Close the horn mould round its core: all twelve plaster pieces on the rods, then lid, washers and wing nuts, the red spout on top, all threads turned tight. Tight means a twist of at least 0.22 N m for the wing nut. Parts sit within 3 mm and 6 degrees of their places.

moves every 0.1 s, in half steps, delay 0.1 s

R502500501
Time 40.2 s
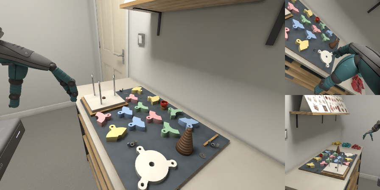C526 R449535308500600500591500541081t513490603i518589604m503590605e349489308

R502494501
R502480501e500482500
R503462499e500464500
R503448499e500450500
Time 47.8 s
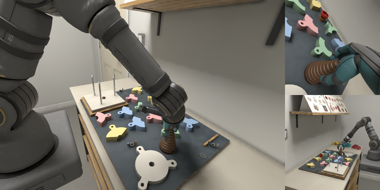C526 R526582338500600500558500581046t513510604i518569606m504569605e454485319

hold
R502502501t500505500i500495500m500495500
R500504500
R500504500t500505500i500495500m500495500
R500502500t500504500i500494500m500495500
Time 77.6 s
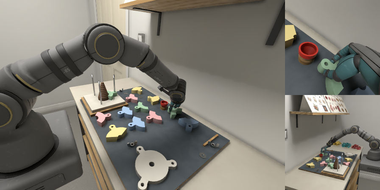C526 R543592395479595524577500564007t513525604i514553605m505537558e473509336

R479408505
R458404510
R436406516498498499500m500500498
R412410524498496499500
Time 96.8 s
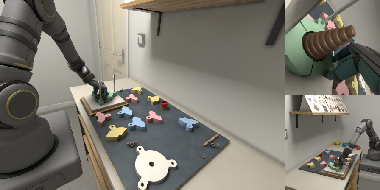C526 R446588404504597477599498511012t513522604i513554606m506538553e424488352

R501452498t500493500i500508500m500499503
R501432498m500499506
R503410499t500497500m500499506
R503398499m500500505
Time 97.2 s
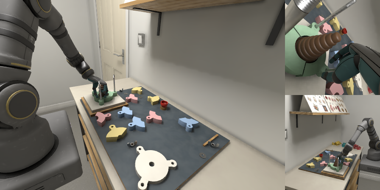C526 R446580404504597477599498511020t513517604i513561606m506537556e424485348

R503392499m500500505
R503392499
R508390501500502500500m499501503
R520390503m500501500
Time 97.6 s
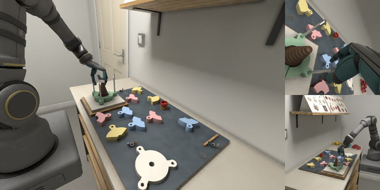C526 R446561404504597477599498511021t513516604i513563606m506536562e423481338

R544392504498506499500
R570398503498510499500m500500499
R596414489497518501500
R617432474497526501500
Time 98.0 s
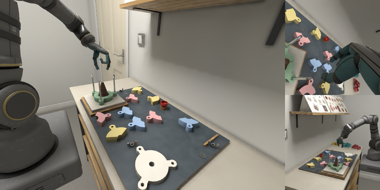C526 R453541404504597477600498508021t513516604i513563606m505537563e423479334

R628460450496536500500
R630488434494544500500
R626522426493552502500
R619550430493556502500
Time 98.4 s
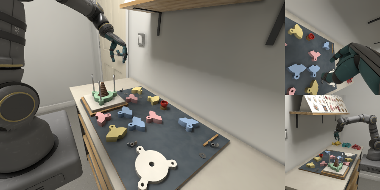C526 R472532398498597475600499490021t513516604i513563606m505537562e427480335

R608582441495558502500
R597606453495556502500
R585624462495554502500
R578634470495550502500
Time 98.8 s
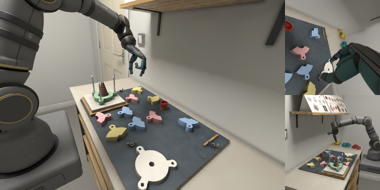C526 R492542386487596473590500456021t513516604i513563606m505537562e437485342

R568638472497548503500
R560638476497544503500
R549622478499538502500
R538602484499530502500
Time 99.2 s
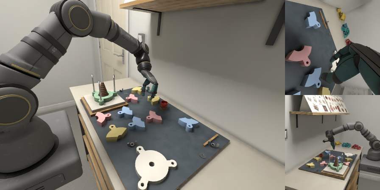C526 R507570380475594477568500427021t513516604i513563606m505537562e450499354

R523570490500518500500
R514544492500508500500
R505520498
hold
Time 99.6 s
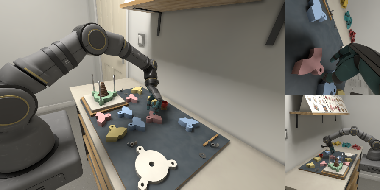C526 R512586378471594480557499418021t513516604i513563606m505537562e457510358

hold
hold
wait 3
R498498499
hold
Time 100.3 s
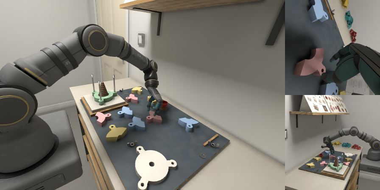C526 R513587378471594480557500418021t513516604i513563606m505537562e457511358

hold
hold
R501508498
R501516498
R501530498
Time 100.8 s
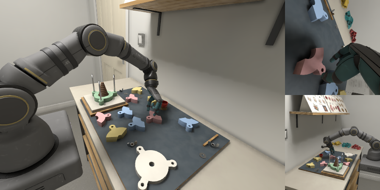C526 R512587378471594480557500418021t513516604i513563606m505537562e457510358

R501536498
R501534498
R501526498
R501514498
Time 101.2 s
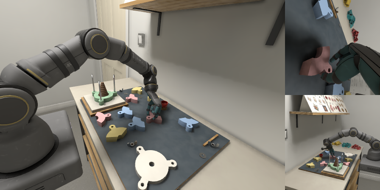C526 R512593378471594480557500418021t513516604i513563606m505537562e458513359

hold
hold
hold
R501500498t500502500i500496499
R501502498t500504500i500494499
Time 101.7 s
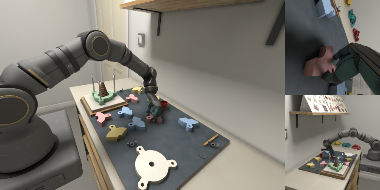C526 R512595378471594480557500418021t513516604i513563606m505537562e458514359

hold
Rt499504500i499497500
Rt499503500i499497500
Rt500503500i500497500
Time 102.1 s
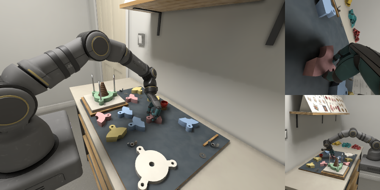C526 R512595378471594480557500418014t513521604i513557605m505537562e458514359

Rt500504500i500496500
Rt500504500i500500501
R500500500t500499500
R500498500t501510497i502489496m500500499
R500490500t502522492i504477491m500500497
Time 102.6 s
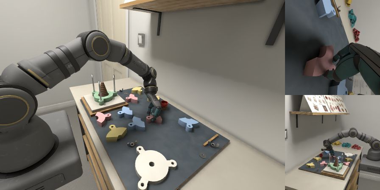C526 R512595378471594480557500418011t513523604i513556606m505537562e458514359

R497478501t502523491i504477490
R483456504502494501500t502521492i503480492m500500497
R466434511502484501500m500500497
R440414522503472499500t503521492i501478491e448418478
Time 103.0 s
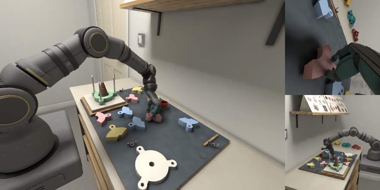C526 R511590379472594480559500419007t512526604i516554605m505537559e457512359

R417404533501464496500t504524490i501475489m500500497e434410471
R399400541503456497500t505527488i501473486
R387402543503450497500t506528487i500471485m500500498
R380408544503446497500t507528487i503472486m500500498
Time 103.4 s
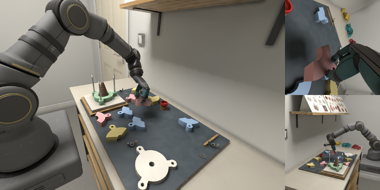C526 R495573385479595476577500436007t511526604i515554605m505537555e446496354

R378414546503446497500m500500498
R375422549504444500500
R371430552504444500500
R371444552504442500500
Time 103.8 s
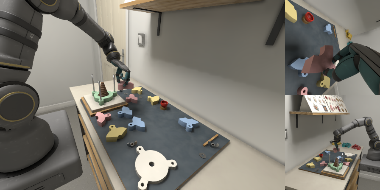C526 R472558394491596473594500467007t515526604i513553605m505537553e431484344

R375460549504444500500
R395476539504452501500
R419490527504464501500
R454500515504478501500t501528487m500501499
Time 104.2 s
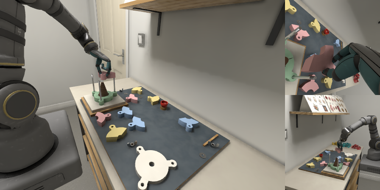C526 R451551402500597474600500500007t516526604i513553605m505537553e424480338

R476504506502488501500
R494504500
hold
hold
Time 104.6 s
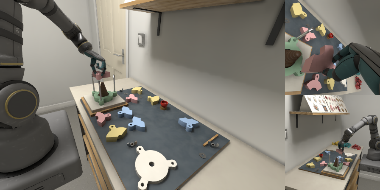C526 R446552404502597475600500508008t516526604i513554605m505538552e422480337

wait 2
Rt500528487
hold
R504498500
hold
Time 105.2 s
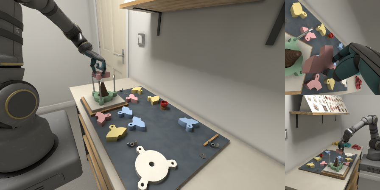C526 R446552404502597475600500508008t514526604i513554605m505538552e422480337

hold
hold
R501500498502498501500
R501502496504496501500
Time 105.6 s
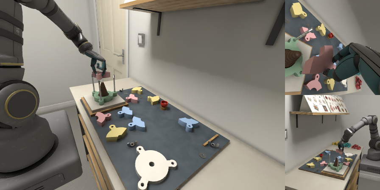C526 R446552404502597475600500508008t514526604i513554605m505538552e422480337

R500502496506494502500
R500502496506494502500
R501502496506494502500
R501502496506494502500
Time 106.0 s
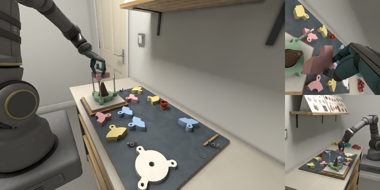C526 R446552404502598478599501512008t514526604i513554605m505538552e422479335

hold
hold
R503498499
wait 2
R503502499
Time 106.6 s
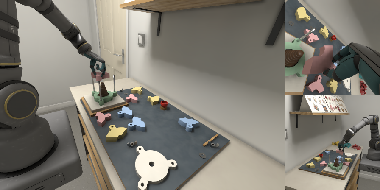C526 R446553403502598480599501514008t514526604i513554605m505538552e422478333

R503506499500502500500
R503518499
R503530499
R501552498497500501500t500528487
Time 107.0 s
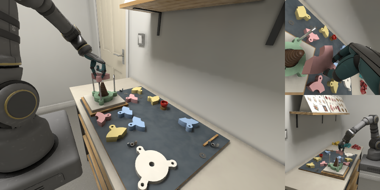C526 R446555403502598480599501513008t514526604i513554605m505538552e422479334

R501568498
R503584499496500500500
R503588499
R503582497498500499500
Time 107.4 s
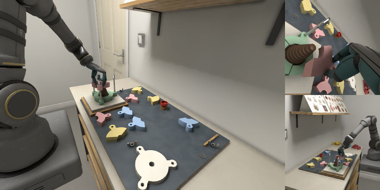C526 R446568404501597477599502513008t512526604i513554605m505538552e423481339

R503568497
R504548495
R504530495500500500500
R503514497
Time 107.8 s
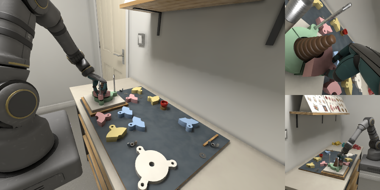C526 R446579404502597477599501513008t512526604i513554605m505538552e424484346

R503506497
hold
Rt503529487
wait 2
R503498497500508500500
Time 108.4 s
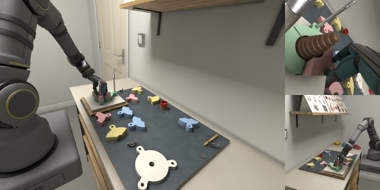C526 R446581404502597477599501513008t512526604i513554605m505538552e424485347

R503496497500514500500
R503498497
R503500497
R503500497
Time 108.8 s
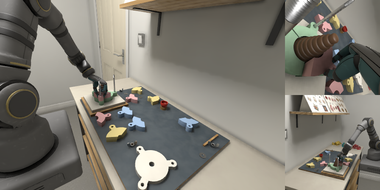C526 R446581403501597477600501507008t512526604i513554605m505538552e424486348

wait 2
R503500497t501516495i503485495
R503502497t500501500i500499500
R503500497t500499500i500501500
R503496497t500499500i500502500
R503488497t500499500i500502500
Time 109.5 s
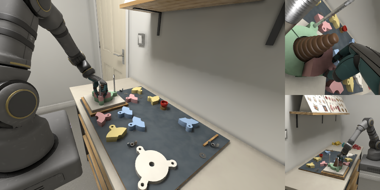C526 R446581403501597477600501507011t513523604i513555605m505538552e424486349

R503474499t500498500i500502500
R501452498t500493500i500506500m500499504
R501432498t500493500i500505500
R502412501t500496500m500499509
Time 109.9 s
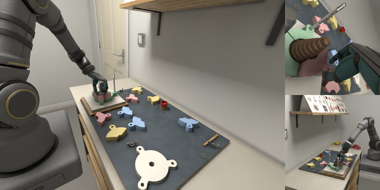C526 R446577403500597477600501507015t513520604i513558605m505538553e424484346

R504400506500498500500m500500507
R510396523504488501500
R518402543506474500500m500500503
R533410566510458502500m500500501
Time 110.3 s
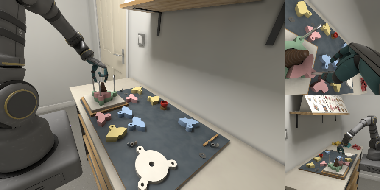C526 R447558406501598478599501511021t512516604i513562605m505537562e423481339

R544420581514446503500
R556434583517436506500
R561452575518430509500
R567468560519428512500
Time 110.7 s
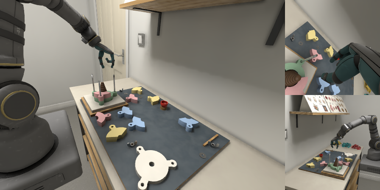C526 R455544421504599487589502545021t512516604i513562605m505537563e424479336

R570482542518428513500
R567492521518428515500
R561500502515428516500
R553512484514428518500
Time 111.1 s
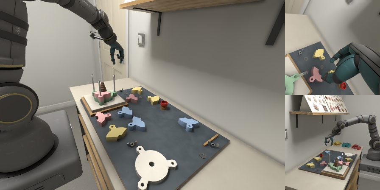C526 R466541428499600498560503580021t512516604i513562605m505537563e429479333

R542526473512428519500
R531548469509428521500
R525568473507428522500
R525592484504428523500
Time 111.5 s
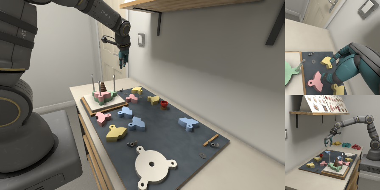C526 R473547424488599500517502598021t512516604i513562605m505537563e438480331

R529610498502430522500
R534626511500432522500
R536632518497436518500
R532624518496446516500
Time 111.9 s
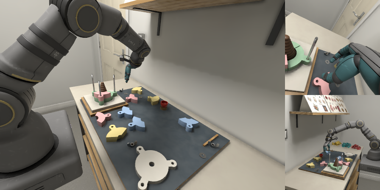C526 R478567424475597493472500596021t512516604i513562605m505537563e459494338

R525606514496460511500
R516574508498476506500
R507544503499488502500
R502520501
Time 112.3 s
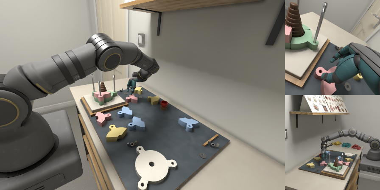C526 R482585426472594484450500587021t512516604i513562605m505537563e469518350

hold
hold
hold
hold
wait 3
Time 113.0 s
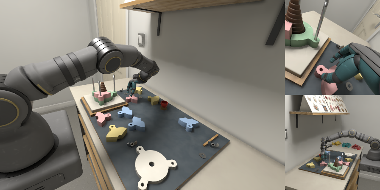C526 R482587426472595484449500586021t512516604i513562605m505537563e470520351

R500496500
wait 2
R501500498
hold
R501504498
R501510498
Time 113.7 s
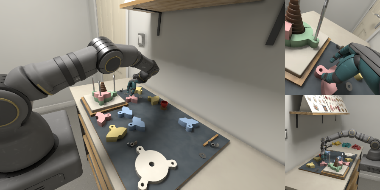C526 R482587426472595484449500586021t512516604i513562605m505537563e469520351

R500520496
R500532496
R500536496
R501532496500498500500
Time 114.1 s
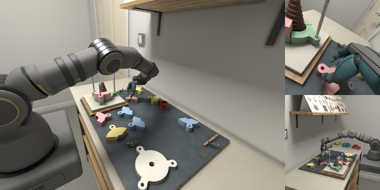C526 R482590426472595484449500586021t512516604i513562605m505537563e470521351

R501520498
R501510498
hold
hold
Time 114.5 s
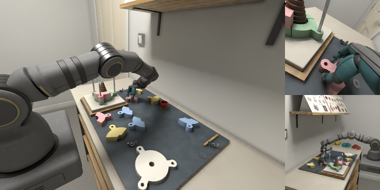C526 R482595425472594483449500586021t512516604i513562605m505537563e470524352

R501500498t500503500i500498500
R501502498t500505500i500496500
hold
Rt500504500i500496500
R500500500t500504500i500496500
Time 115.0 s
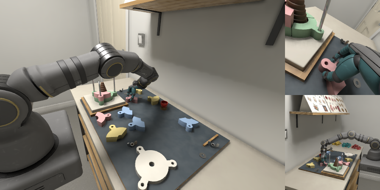C526 R482595425472595483449500586014t513521604i513558605m505537563e471524351

Rt500504500i500496500
Rt500504500i500501500
Rt500499500i499500500
Rt501510497i501488497m500500498
R501496498t502522492i503477492m500500497
